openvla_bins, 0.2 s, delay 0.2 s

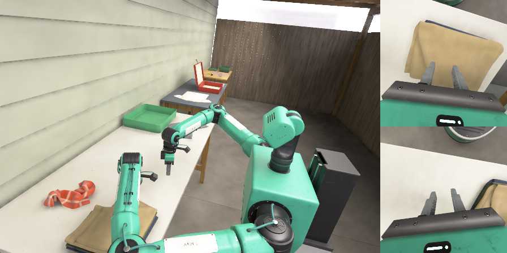R -116 236 1191, -10 91 40, 7 40 -91, 34. L -248 328 957, -9 91 40, -19 38 -91, 40. Base. Camera 845, 10 -91 -40

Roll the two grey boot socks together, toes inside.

128 128 129 128 128 128 79 128 128 129 128 128 128 92 133 89 128
